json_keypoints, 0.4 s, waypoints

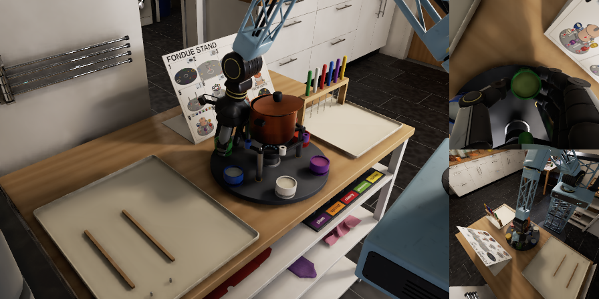R 735 -108 53, 19 2 -98, 47 -88 7, 51, tips 0 -36 176, 30 31 178, 0 38 179, -30 31 178. Camera 71 637 727, 55 -61 -57, -74 -67 0
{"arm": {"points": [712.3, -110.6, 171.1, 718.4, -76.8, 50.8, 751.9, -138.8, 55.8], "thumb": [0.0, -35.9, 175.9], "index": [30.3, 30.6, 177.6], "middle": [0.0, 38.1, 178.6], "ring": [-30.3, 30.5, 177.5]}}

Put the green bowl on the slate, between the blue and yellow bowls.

{"arm": {"points": [709.2, -113.0, 157.6, 722.3, -83.1, 38.8, 748.3, -132.2, 42.4], "thumb": [0.0, -31.8, 174.9], "index": [30.3, 31.4, 177.6], "middle": [0.0, 31.0, 177.5], "ring": [-30.3, 31.4, 177.5]}}
